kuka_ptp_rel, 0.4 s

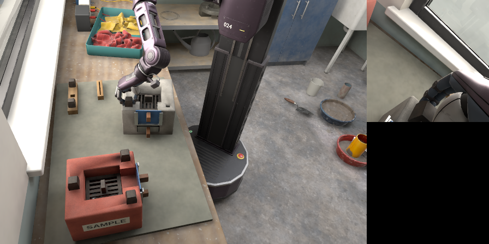R joints 103 23 -130 85 -108 74 -58, 583 -174 159, -2 0 -100, 58 -81 -1, 22, tips 13 21 104, 19 55 105, 6 55 105, -9 35 47, -18 35 43. Torso joints 734. Base. Camera 1166 312 815, -65 -30 -70, -50 86 11

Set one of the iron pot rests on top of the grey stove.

PTP_REL {A1 -0.55, A2 -0.18, A3 -0.06, A4 -0.65, A5 -0.19, A6 -0.34, A7 -0.11}
GRIP(8.5)
SET_thumb({thumb_x -2.0, thumb_y -21.6, thumb_z 6.5})
SET_index({index_x 0.6, index_y 12.0, index_z 3.1})
SET_middle({middle_x 0.9, middle_y 11.3, middle_z 3.9})
SET_ring({ring_x -0.3, ring_y -0.6, ring_z -0.2})
